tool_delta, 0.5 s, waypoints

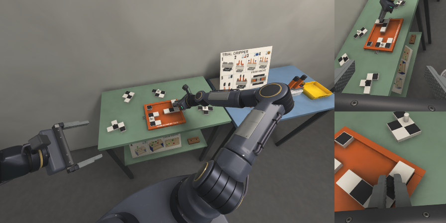R 54 674 609, -60 66 46, 60 -1 80, 11. L -250 412 210, 52 59 62, 44 43 -79, 110. Camera 1527, 0 78 62, 100 0 0

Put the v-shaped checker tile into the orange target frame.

R492502507500500500489 L500500500500500500500
